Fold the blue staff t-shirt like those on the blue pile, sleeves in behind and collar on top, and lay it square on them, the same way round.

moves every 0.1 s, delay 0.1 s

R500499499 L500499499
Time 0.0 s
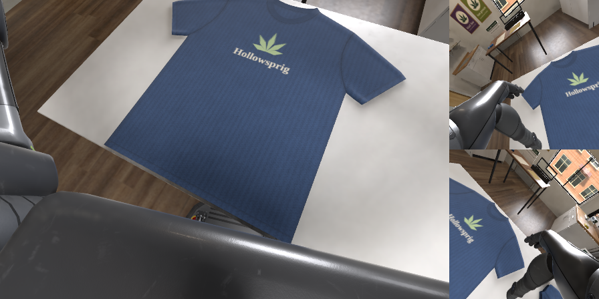C571 R578537324500600500521500598096t515488623i521606624m504606625r487607622l472604602e625537267 L473528352500600500479500402096t515512623i521394624m504394625r487393622l472396602e411533317 E513561

E491498
E469494
E437488
E404481
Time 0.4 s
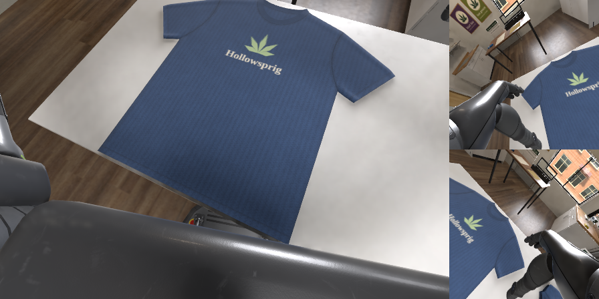C570 R571537329500600500514500599096t515488623i521606624m504606625r487607622l472604602e622537275 L465529350500600500486500401096t515512623i521394624m504394625r487393622l472396602e406534310 E509560

E378476
E362473
E360473
E370475
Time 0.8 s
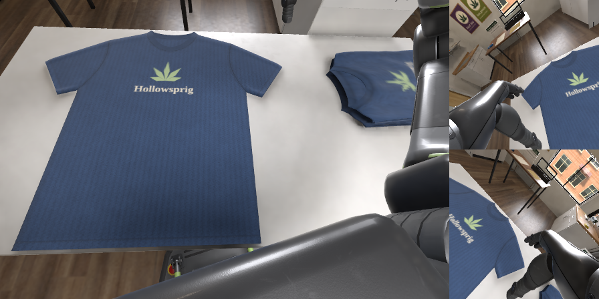C563 R516538348500600500464500593096t515488623i521606624m504606625r487607622l472604602e587538326 L413530314500600500536500407096t515512623i521394624m504394625r487393622l472396602e382535250 E479554

E393479
E426485
hold
hold
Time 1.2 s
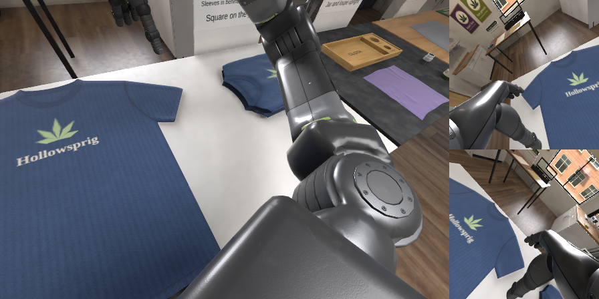C556 R465540341500600500427500568096t515488623i521606624m504606625r487607622l472604602e539540351 L388532265500600500573500431096t515512623i521394624m504394625r487393622l472396602e386537194 E453549

hold
hold
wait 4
R500500498499499500500
R498501495498497500500
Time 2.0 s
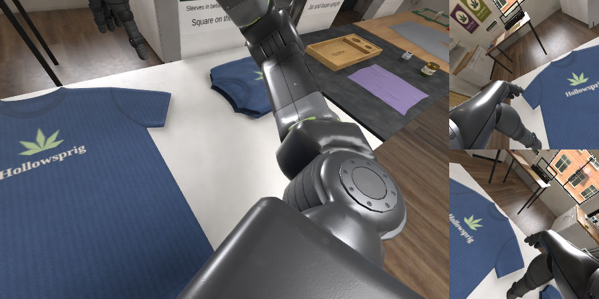C555 R461540339500600500425500566096t515488623i521606624m504606625r487607622l472604602e535541352 L386532261500600500575500434096t515512623i521394624m504394625r487393622l472396602e387537190 E451549

R495503493497495501500e501501500
R493505490495493501500e502501500
R492507487493491501500e502502500
R490508484491489502500e501503500
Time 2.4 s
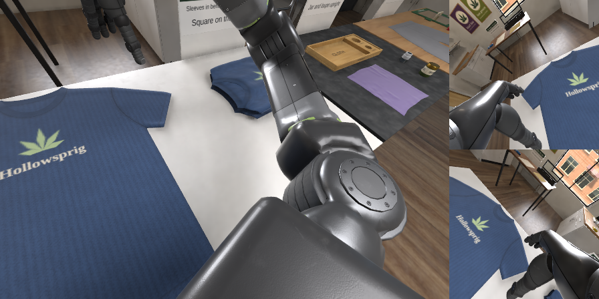C555 R459542336500600495420503560096t515488623i521606624m504606625r487607622l472604602e535541352 L386532261500600500575500434096t515512623i521394624m504394625r487393622l472396602e387537190 E451549

R489508482489488502500e503505501
R488508479487487503500e501504500
R487506476485487505500e503505500
R487504473482487506500e503505500
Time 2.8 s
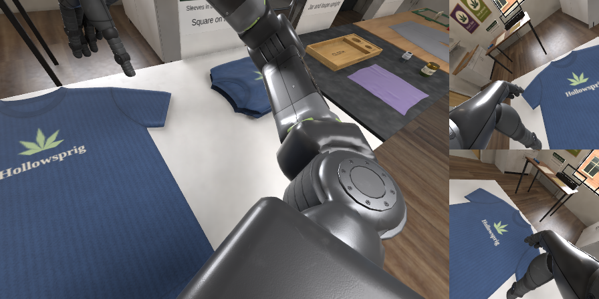C555 R454546328500598479410509544096t515488623i521606624m504606625r487607622l472604602e536543352 L386532261500600500575500434096t515512623i521394624m504394625r487393622l472396602e387537190 E451549

R487501472480487507500e505508501
R486497471477488509500e505509501
R485492473475490511500e504508500
R485486477473493512500e506507500
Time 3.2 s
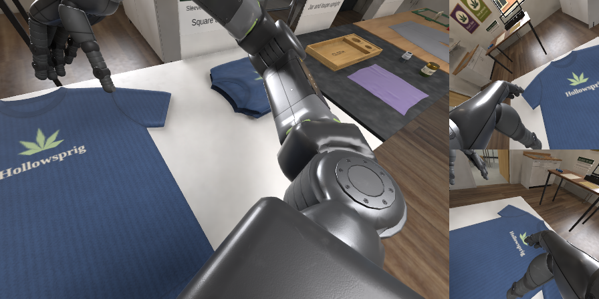C555 R448547314497587450403509522096t515488623i521606624m504606625r487607622l472604602e537545353 L386532261500600500575500434096t515512623i521394624m504394625r487393622l472396602e387537190 E451549

R485481483471496513500e507507500
R482477491469500514500e506509500
R480473501468504514500e506509500
R478472513467509514500e507509500
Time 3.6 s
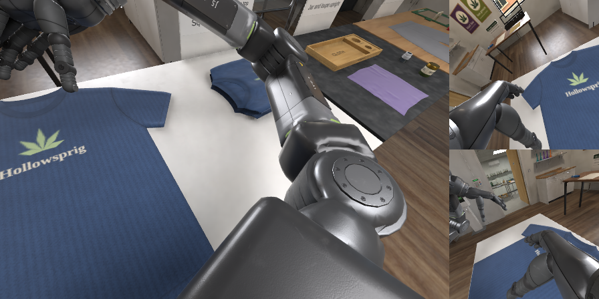C555 R440538306488556418401498514096t515488623i521606624m504606625r487607622l472604602e539548353 L386532261500600500575500434096t515512623i521394624m504394625r487393622l472396602e387537190 E451549

R477473527466514513500e507509500
R476478542467518511500e507509499
R476486557467523509500e507509499
R478498569468528505500e508509499
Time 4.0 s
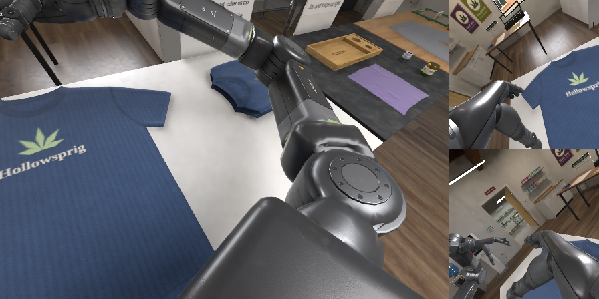C555 R429525317464507407407492535096t515488623i521606624m504606625r487607622l472604602e542552352 L386532261500600500575500434096t515512623i521394624m504394625r487393622l472396602e387537190 E451549

R481513580468531501500e507509499
R485522586466533498500e504507499
R485524584457530495500
R479517571445523497500
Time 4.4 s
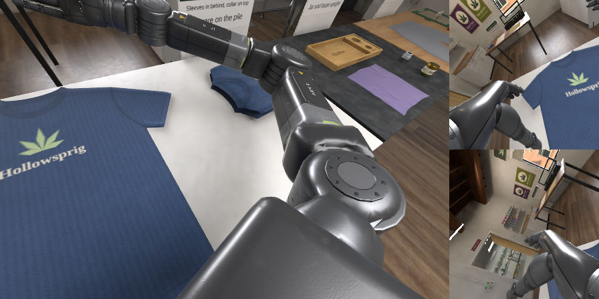C555 R418527352429467438431516571096t515488623i521606624m504606625r487607622l472604602e545555352 L386532261500600500575500434096t515512623i521394624m504394625r487393622l472396602e387537190 E451549

R473512556437518502500
R471516545434516505500
R472525534435515505500e459496495
R475534522436515504500e460493494
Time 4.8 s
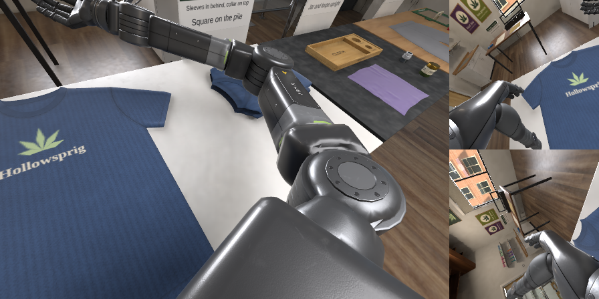C555 R407535381419441506450574546096t515488623i521606624m504606625r487607622l472604602e533556351 L386532261500600500575500434096t515512623i521394624m504394625r487393622l472396602e388537190 E451549

R478540509438516503500e462494492
R481544497442516501500e464494491
R487542490446517500500e468492490
R495538491448519500500e473493490
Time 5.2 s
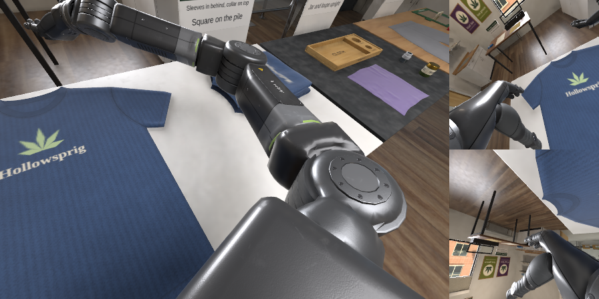C555 R397554389430476567450584479096t515488623i521606624m504606625r487607622l472604602e517554348 L387532261500600500575500434096t515512623i521394624m504394625r487393622l472396602e388537190 E451549

R502532494451520501500e479491492
R505526495456520502500e484491494
R506521493460520502500e485491494
R505516490463519502500e487492494
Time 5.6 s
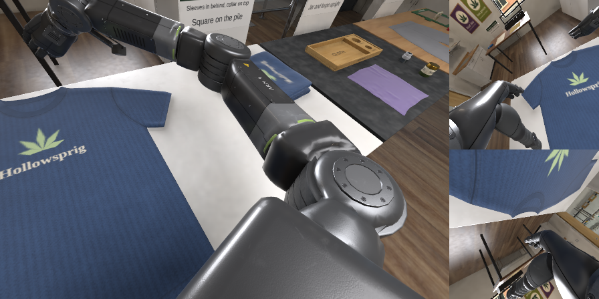C555 R398571387453533582437553443096t515488623i521606624m504606625r487607622l472604602e508550345 L387532261500600500575500434096t515512623i521394624m504394625r487393622l472396602e388537190 E451549

R504511488466518502500e488492494
R504508487469517501500e488494494
R503504487473515500500e489494494
R502502487476513500500e491494494
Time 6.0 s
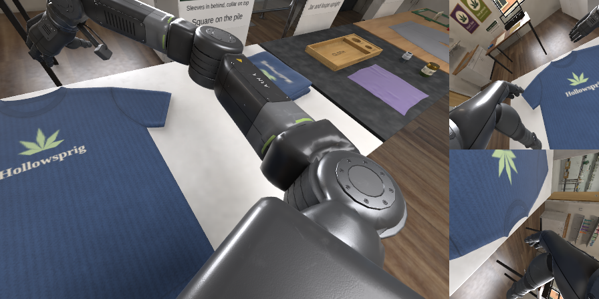C555 R400579382473572564420521444096t515488623i521606624m504606625r487607622l472604602e503547343 L387532261500600500575500434096t515512623i521394624m504394625r487393622l472396602e388537190 E451549

R501499488481510501500e492496496
R501497490484509501500e494497496
R502499492487507500500e494498496
R501498493491505500500e495498497
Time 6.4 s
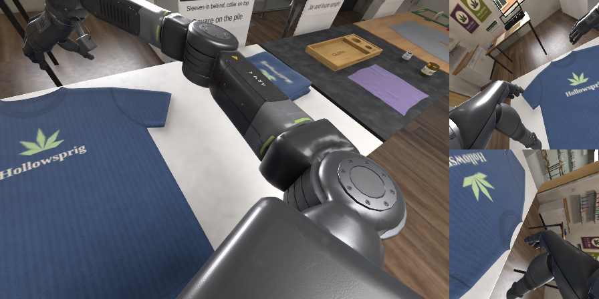C555 R400580376482589542411504454096t515488623i521606624m504606625r487607622l472604602e501545341 L387532261500600500575500434096t515512623i521394624m504394625r487393622l472396602e388537190 E451549

R501498496495503500500
R501499498497501500500
R502499499499500500500
hold
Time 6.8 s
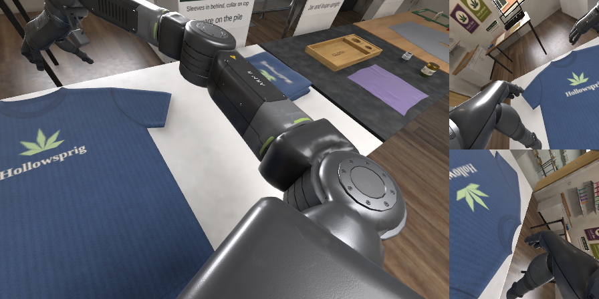C555 R400580374484593534409500459096t515488623i521606624m504606625r487607622l472604602e499544340 L386532261500600500575500434096t515512623i521394624m504394625r487393622l472396602e388537190 E451549

hold
R501498500
hold
E503500
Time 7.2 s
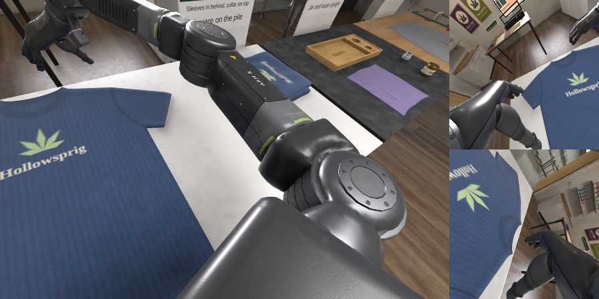C555 R401580374485593534409500458096t515488623i521606624m504606625r487607622l472604602e500544340 L387532261500600500575500434096t515512623i521394624m504394625r487393622l472396602e388537190 E451549

E520499
E550497
E584494
E608492
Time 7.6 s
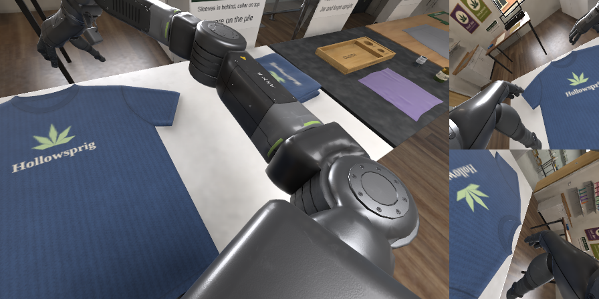C555 R412580381487593535406500465096t515488623i521606624m504606625r487607622l472604602e508544340 L389532270500600500570500428096t515512623i521394624m504394625r487393622l472396602e385537199 E456548

E616492
E605492
E577494
hold
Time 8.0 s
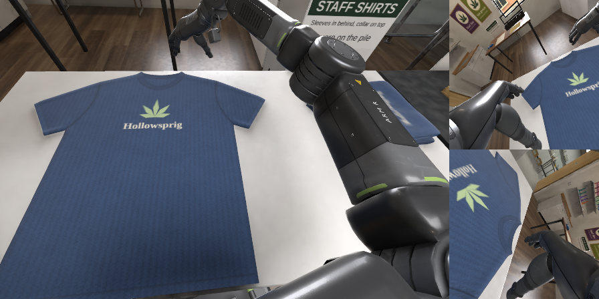C556 R489580406504593537401500511096t515488623i521606624m504606625r487607622l472604602e557544326 L419532316500600500530500405096t515512623i521394624m504394625r487393622l472396602e383537255 E483546

hold
hold
hold
hold
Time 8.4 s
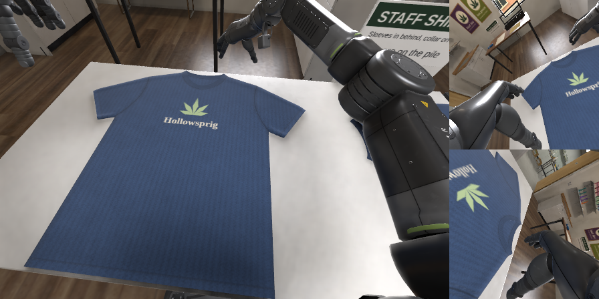C556 R515580406510593536403500526096t515488623i521606624m504606625r487607622l472604602e570544317 L433532327500600500516500401096t515512623i521394624m504394625r487393622l472396602e388537272 E491546

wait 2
R501504499t500505501i500495501m500495500r500495500l500497502
R502511499t500510501i500490501m500489500r500489500l500492504
R503518499t500511501i500488501m500488500r500488500l500491504
R503521500t500513500i500488500m500488500r500488500l501492504
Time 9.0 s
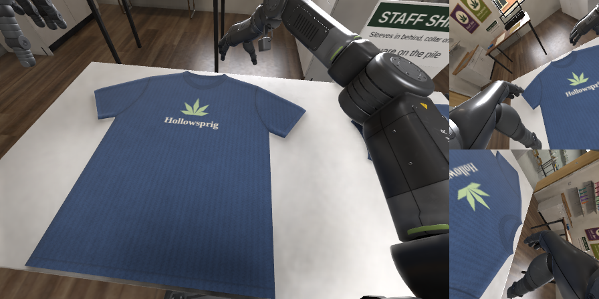C556 R516583406510593536403500526092t515493624i521600625m504601625r488601622l472601604e571546317 L433532328500600500516500401096t515512623i521394624m504394625r487393622l472396602e388537272 E491546

R503524500t500506500i500497500m500498500r500494500
R503524500t500512500i500495500m500497500r500494500l500494502
R503522500t500503500i500498500m500498500r500498500l500494502
R502519500t500503500i500496500m500495500r500496500
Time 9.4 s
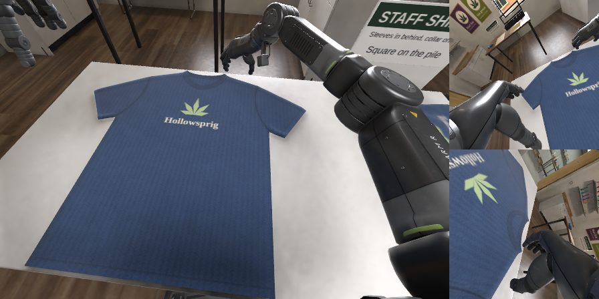C556 R517593406510593536403500526070t515506624i521590626m504592625r488590622l473592608e571551316 L433532328500600500516500401096t515512623i521394624m504394625r487393622l472396602e388537272 E491546

R502514499i500497500m500495500
R502509499t500510500i500495500m500498500
R502505499t501525497i500488499m500495499
Rt500498500i500501500m500499500
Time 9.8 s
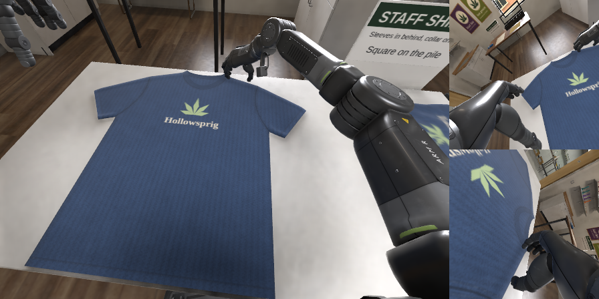C556 R518600407510593536403500526060t515510625i521585626m504587625r488586622l472588609e571555316 L433532327500600500516500401096t515512623i521394624m504394625r487393622l472396602e388537272 E491546

Ri500504500
hold
hold
hold
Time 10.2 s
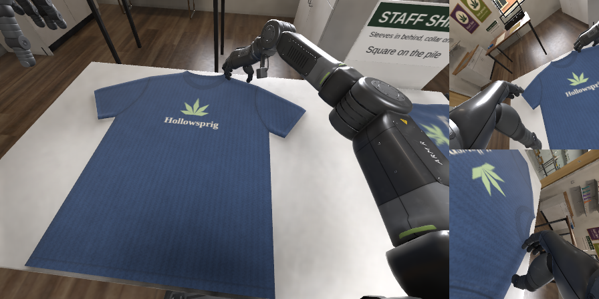C556 R518601407510593536403500526060t515510625i521585625m504585625r488586622l472588609e571555316 L433532327500600500516500401096t515512623i521394624m504394625r487393622l472396602e388537272 E491546

R500497498
hold
R501497498
hold
